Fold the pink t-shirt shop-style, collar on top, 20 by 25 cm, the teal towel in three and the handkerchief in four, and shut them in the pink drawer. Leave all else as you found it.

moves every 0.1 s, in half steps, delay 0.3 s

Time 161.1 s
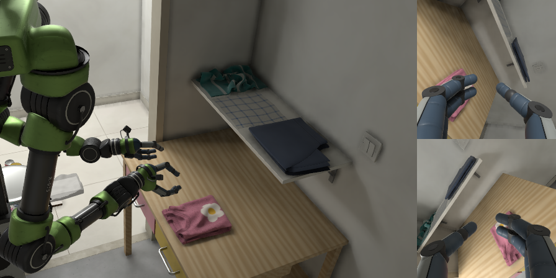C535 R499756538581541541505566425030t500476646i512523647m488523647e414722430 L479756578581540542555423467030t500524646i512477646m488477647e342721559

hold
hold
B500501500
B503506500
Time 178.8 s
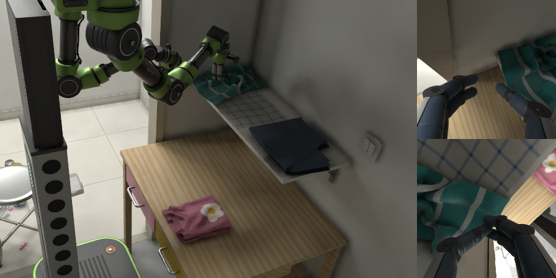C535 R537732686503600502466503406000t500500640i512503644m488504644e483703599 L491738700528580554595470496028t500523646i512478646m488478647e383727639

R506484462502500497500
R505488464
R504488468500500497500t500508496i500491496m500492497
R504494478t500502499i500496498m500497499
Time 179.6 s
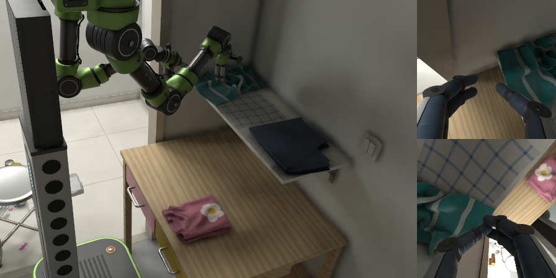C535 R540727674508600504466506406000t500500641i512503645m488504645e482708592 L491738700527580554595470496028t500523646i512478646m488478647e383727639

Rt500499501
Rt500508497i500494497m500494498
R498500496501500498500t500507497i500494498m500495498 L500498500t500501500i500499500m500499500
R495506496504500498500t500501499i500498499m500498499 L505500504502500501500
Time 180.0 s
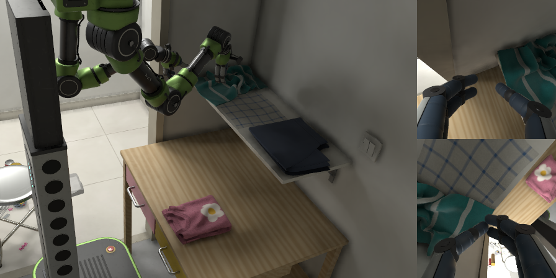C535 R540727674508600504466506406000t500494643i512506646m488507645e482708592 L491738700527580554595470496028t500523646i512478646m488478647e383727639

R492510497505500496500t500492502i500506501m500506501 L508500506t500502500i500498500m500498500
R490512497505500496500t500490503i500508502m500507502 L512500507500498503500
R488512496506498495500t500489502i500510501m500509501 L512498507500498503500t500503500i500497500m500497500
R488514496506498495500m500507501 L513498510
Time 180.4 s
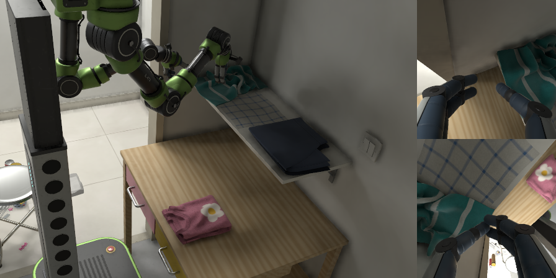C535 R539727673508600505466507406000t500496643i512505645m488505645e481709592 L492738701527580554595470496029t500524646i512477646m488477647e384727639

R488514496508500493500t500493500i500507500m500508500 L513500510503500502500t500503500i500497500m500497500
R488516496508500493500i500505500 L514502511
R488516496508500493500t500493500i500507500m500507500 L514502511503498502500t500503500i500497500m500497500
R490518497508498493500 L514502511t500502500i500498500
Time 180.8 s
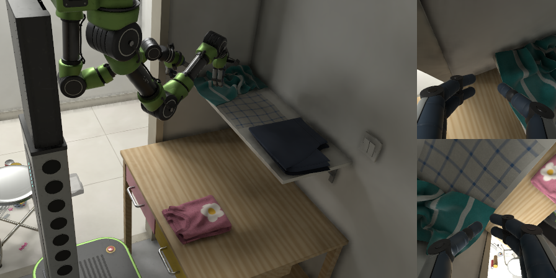C535 R538730673511599509467512406013t500484645i512514646m488515646e479712589 L494738703526580555596471497035t500527646i512474646m488475647e387727641

R490518497508498493500t500493500i500507500m500507500 L517502511500498503500t500503500i500497500m500497500
R488520499509498494500 L517504511500500503500
R488520499509500494500t500493500i500507500m500507500 L516504512502500504500t500503500i500497500m500497500
R490520500509500494500 L516504512503500502500
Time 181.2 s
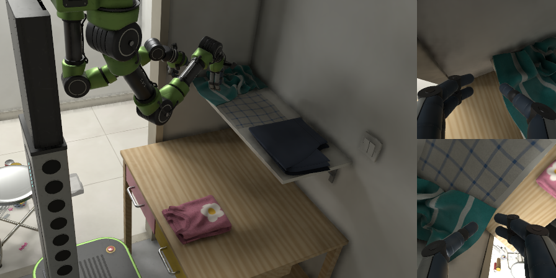C535 R536733673516598513468518407027t500477645i512521646m488522646e475715585 L497739705524579556596473498041t500529646i512472646m488472647e391727642

R491520498509500492500t500493500i500508500m500507500 L516504512503498502500t500503500i500497500m500496500
R491520498509500492500 L517506511i500497500m500497500
R493520500509500492500t500493500i500508500m500507500 L517506511503498502500t500504500i500496500m500496500
R493520502510498493500t500494500m500506500 L517506511
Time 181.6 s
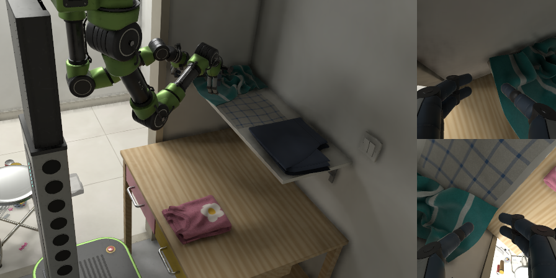C535 R534737674519596519470524408041t500470645i512528646m488529646e472717581 L500740708522579557597475497046t500532646i512469646m488469647e395728644

R493520502509498494500t500493500i500506500m500507500 L517506511502500504500t500504500i500496500m500496500
R496522502 L517506511
R498520503502500497500t500495500i500505500m500505500 L516508509t500503500i500497500m500497500
R498520503i500504500 L516508509
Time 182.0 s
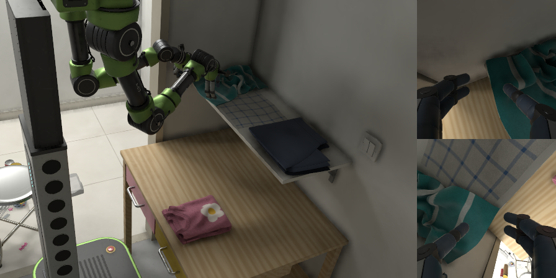C535 R533741674524594524471531409056t500463645i512536646m488536646e469720577 L504741710520579558597476498054t500536646i512465646m488465647e399728646

R496520505t500496500i500505500m500505500 L516508509t500502500i500498500m500498500
R496520505 L514510508
R496518505t500496500i500504500m500504500 L514510508t500502500i500498500m500498500
R498518503i500503500m500503500 L514510508
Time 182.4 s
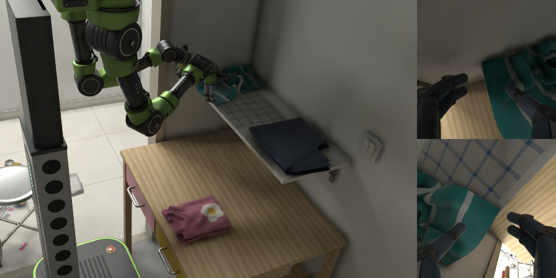C535 R533745675525593526472532410067t500457645i512541646m488541646e467721576 L507743713519579558597478498060t500539646i512462646m488462647e403727647

R499516504t500496500i500505500m500504500 L512512507t500502500i500498500m500498500
R501516506t500497500 L511512506
R501516506t500496500i500504500m500504500 L511512506t500502500i500498500m500498500
R501516506 L511510506
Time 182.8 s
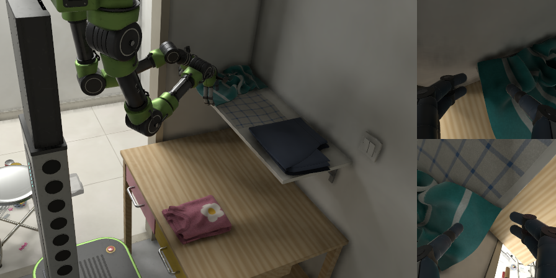C535 R533748676525593526472533410075t500453645i512545647m488546647e467721576 L510745715519579558597478498063t500541646i512461646m488461647e405727648

R502514504t500496500i500503500m500504500 L511512506t500502500i500498500m500498500
R502514504 L509510504
R502512504t500497500i500503500m500503500 L509510504i500498500m500498500
R502512504 L508510503
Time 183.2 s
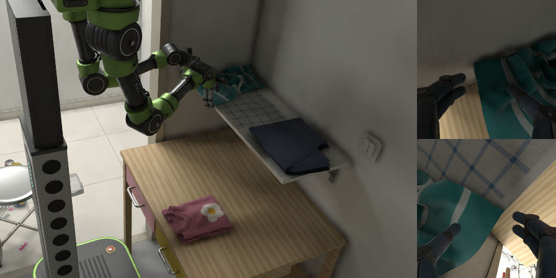C535 R533752678525593526472532410083t500449645i512549647m488549647e467721576 L512748716519579558597478498066t500543646i512459646m488459647e407727649

R500506503 L506508502
R500502500
hold
hold
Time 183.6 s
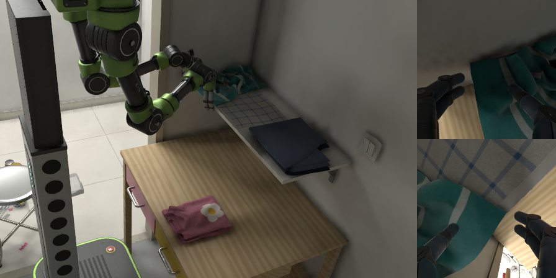C535 R534754679525593526472532410089t500446645i512552647m488552647e468720577 L514750717519579558597478498069t500544646i512457646m488457647e409727650

R498506499 L497510500
R498514499 L495522504
R498520499 L494528505
R498518499 L492526504
R498514499 L493522502
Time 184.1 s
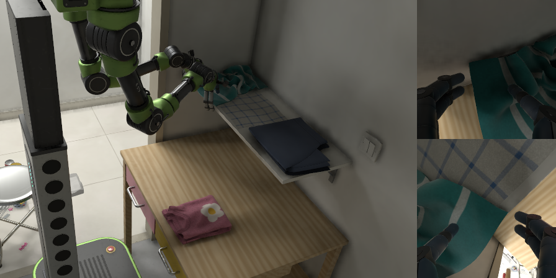C535 R534755679525593526472533410089t500446645i512552647m488552647e468720577 L514751717519579558597478498069t500544646i512457646m488457647e409727650

R498510499 L493518502
R498508499 L496512502
L497508500
L498504499500498500500
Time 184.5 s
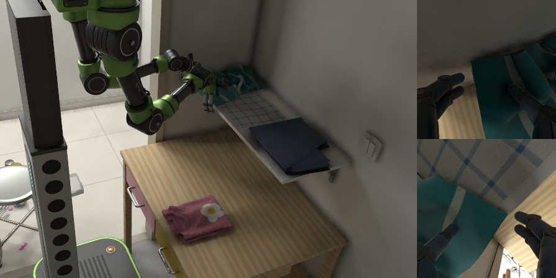C535 R534758679525593526472532410089t500446645i512552647m488553647e467720577 L513756719519579558597478498069t500544646i512457646m488457647e408727650

hold
R497504498 L498502499
R495504496 L495502496
R489504494t500501501 L493502492
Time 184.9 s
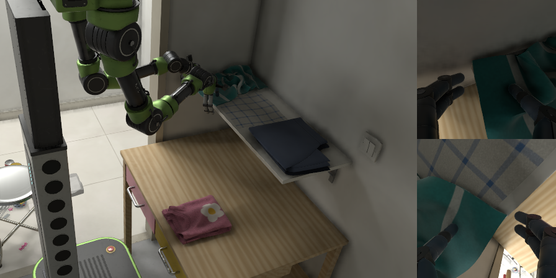C535 R534759679525593527472533410090t500445645i512552647m488553647e467720577 L513757719520579559597477498070t500544646i512457646m488457647e407727650

R486504492 L490502490
R483504489 L487502485
R481504488t500504501 L485502481
R478502489 L483502479t500498500
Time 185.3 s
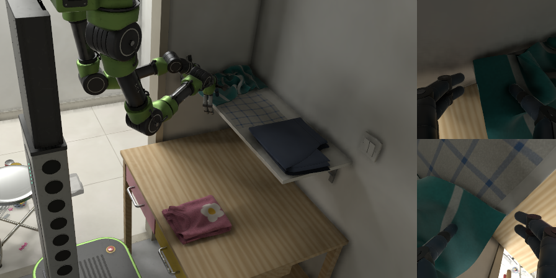C535 R534759679525593527472533410091t500444645i512552647m488553647e467721576 L513757719519579559597477499071t500545646i512457646m488457647e407727649

R477502487t500505501 L483502479t500497500
R477504487t500505500 L483502479
R478504486t500505500 L485502481
R480504487t500505500 L486502482t500497500
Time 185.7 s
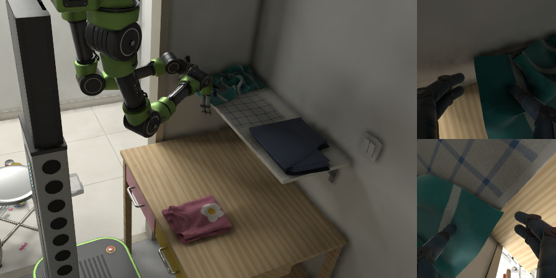C535 R531759678526593527472534410092t500443646i512552647m488553647e465722574 L510757716519579559597477499071t500546646i512457646m488457647e404727648

R481504488t500505500 L488502483
R484504491 L490502487t500497500
R489504492 L492502491
R492500494t500504501 L495502494t500497500
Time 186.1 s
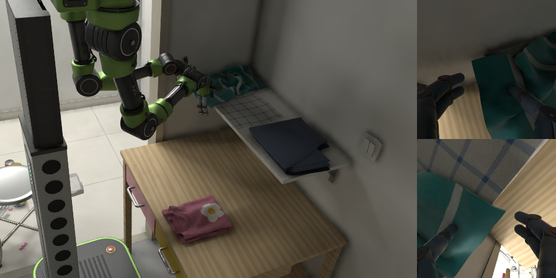C535 R527759676526593527472534410090t500445645i512552647m488553647e463723572 L508757713520579559597477499071t500545645i512457646m488457647e401727647

R495496494
R498492493
R500488493i500499500m500499500
R502490491t500504500i500497500m500497500 Lt500497500
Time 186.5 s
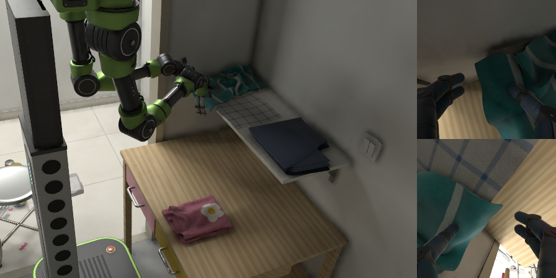C535 R526759675525593527472534410089t500446645i512552647m488553647e462723571 L507757712519579559597477499070t500544645i512457646m488457647e400728646

R503492490t500501500 L498502493
R504494488t500502499i500497500m500497500 L499502492
R505494486i500497500m500497500 L500502490
R508496483t500503500i500497500m500497500 L501502488
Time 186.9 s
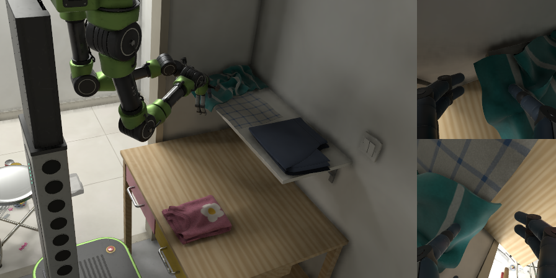C535 R526758674525593526472533410085t500450646i512552647m488552647e462723570 L507757712519579559597477499070t500544645i512457646m488457647e400728646

R509498482t500502500i500497500m500497500 L503502487
R511498478t500504500i500497500m500497500 L503502482t500499500
R513498477t500502500i500497500m500497500 L505502481
R515498474t500503500 L506502479t500500501
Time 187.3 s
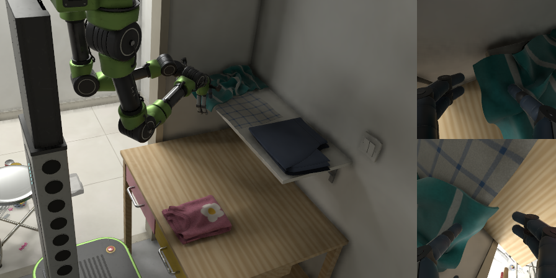C535 R527757672525593526472533410079t500452645i512548647m488548647e462724569 L507757711519579559597477499068t500543645i512457646m488457647e399728646

R514498475t500507500i500494500m500494500 L506502479t500501500
R511498483t500499500i500499500m500499500
Rt500498500 Lt500501500
hold
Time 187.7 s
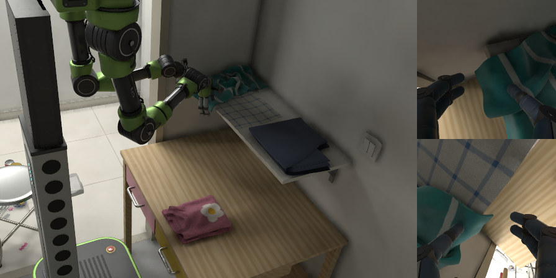C535 R529757668525593526472533410073t500455645i512545647m488545647e462724567 L508757708519579559597477499068t500542645i512457646m488457647e400728646

hold
Lt500501500
hold
hold
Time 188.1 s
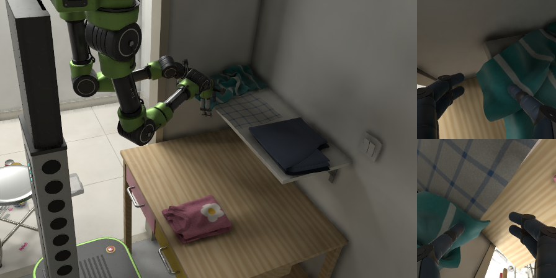C535 R531757666525593526472533410071t500455645i512543647m488544647e462724567 L509757706519579559597477499069t500543645i512457646m488457647e400728646

Lt500501501
R498500499 L500502497
Lt500501501
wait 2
R500498500506500499500m500499500 L498498499503502500500t500503500i500499500m500499500
R501498498508500499500 L497494500502504497500t500505499i500497500m500497500
R500498497512500497500 L496490502504506495500t500505499
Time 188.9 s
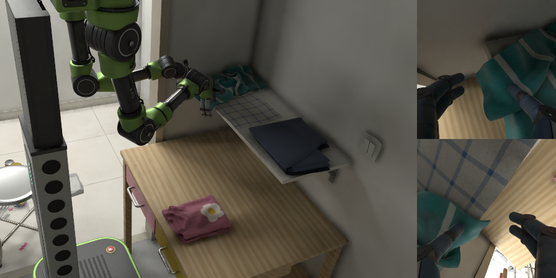C535 R531757666525593526472533410072t500455645i512544647m488544647e462724567 L509757706519579559597477499069t500544646i512457646m488457647e400728646

R498498496514500495500t500501500i500499500 L495486504503506492500t500506499i500496500m500496500
R497498498516500495500 L495490504503506490500t500502500
R498500499516500495500 L495494504500506487500t500502500i500496500m500496500
R498502499519502495500 L494500505499506484500
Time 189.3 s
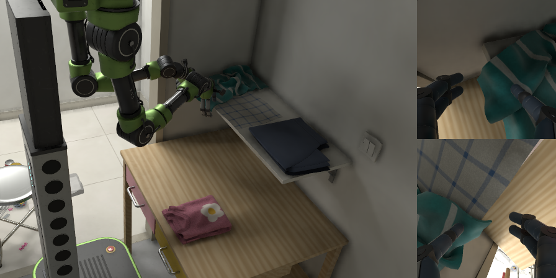C535 R531757666526591531473538412071t500455645i512544647m488543647e461725565 L509756707523577559597475496076t500548645i512455646m488455647e398728645

R497504500522504494500t500501500 L495504506497506480500t500503500i500496500m500496500
R494508501526504492500t500504500i500497500m500497500 L496510505495506476500i500496500m500496500
R493508502526506492500t500501500i500499500m500499500 L498512503493504472500t500503500
R496508502526508489500t500504500i500497500m500497500 L498512503495500471500t500503500i500497500m500497500
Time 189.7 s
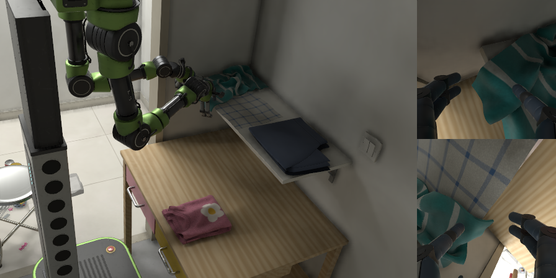C535 R531757667529587541473548416070t500456645i512543647m488543647e458726561 L508755708531575558594467492082t500551645i512451646m488451647e395728644

R495506504526510489500t500501500i500499500m500499500 L499514502496496472500
R496506502521512489500t500501500 L502512501499494474500
R498504503520512487500t500501500 L504510501503494477500
R496504505517512485500t500501500i500499500m500499500 L504510501504494478500
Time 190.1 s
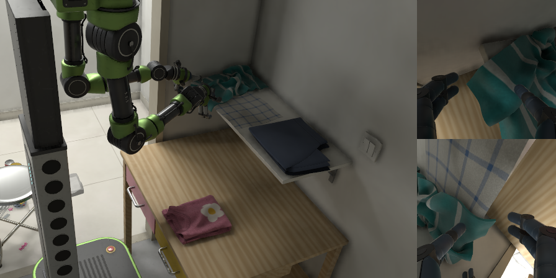C535 R530758668535577553473562426065t500459645i512541647m488541647e455727557 L508758709544571555587451492090t500554645i512447646m488447647e391727642

R496504505517512485500 L507510500505494476500
R495502506515512487500t500504500i500497500m500497500 L507510500504494478500
R497500508514510488500t500501500 L509508502503494477500
R498500506514510488500t500503500i500497500m500497500 L509508502503494480500
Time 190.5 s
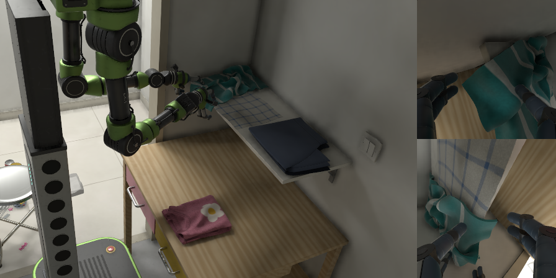C535 R530759669545567558474573437064t500460645i512541647m488541647e452727554 L509760709552563558579439495091t500555645i512447646m488447647e389727641

R498500506513510487500t500501500i500499500m500499500 L509508502503494480500
R497502508513510487500t500499500i500499500m500499500 L508506503503494482500
R497502508510508487500t500501500 L509504504503494482500t500499500i500501500
R498500509508508489500t500499500i500499500m500499500 L509502504502494484500m500501500
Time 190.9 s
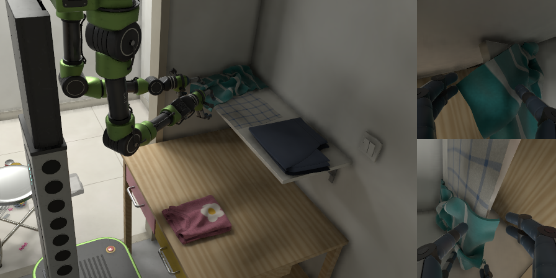C535 R530759670554558561475580445059t500462645i512538647m488538647e452727554 L511761710558554561570429496091t500555645i512447646m488447647e389727641

R498500509506508489500 L510502503501494483500m500500499
R500500510504510491500 L509502504498494483500t500495500i500503500m500503500
R500500510503510490500t500501500 L509502504497496485500t500497500m500503500
R500500510502508491500t500505500i500497500m500497500 L509500504498496486500t500495500i500504500m500504500
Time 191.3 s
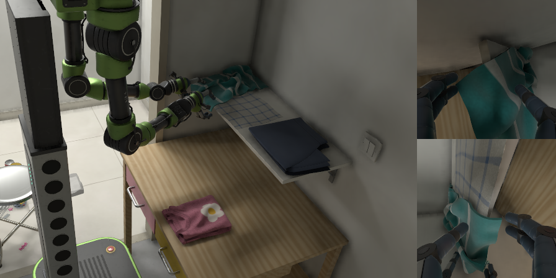C535 R531759672562550561479585452058t500462645i512537647m488538647e452727555 L513762711561546564562421498090t500554645i512447646m488447647e391727642

R498500509500508493500t500501500i500499500m500499500 L508500503498496489500t500499500i500501500m500501500
hold
L501498498500498497500t500501500
hold
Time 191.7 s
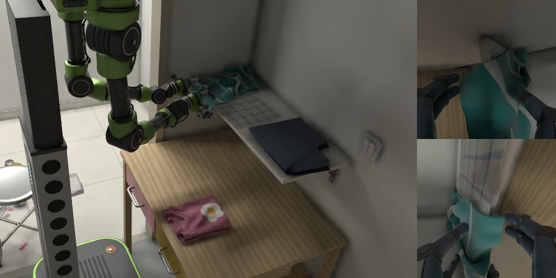C535 R531760674568545558481587454055t500464646i512536647m488536647e453727558 L515763712564541565554416501083t500550645i512450646m488450646e394728644

hold
hold
R498500499501500498500 L501500496t500503500i500497500m500498500
R500500500 L503504492500500497500t500504500i500496500m500497500
